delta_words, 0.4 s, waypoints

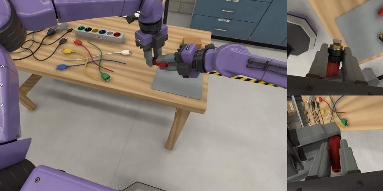R 65 376 410, -75 47 47, 43 88 -19, 21. L 35 393 440, 11 99 -3, 81 -7 58, 27. Camera 577, 0 81 58, 100 0 0

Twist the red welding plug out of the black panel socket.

R up 1 away 1 tipaway 1 ccw 1 tipright 2 close 21 L near 1 tipaway 0 close 27
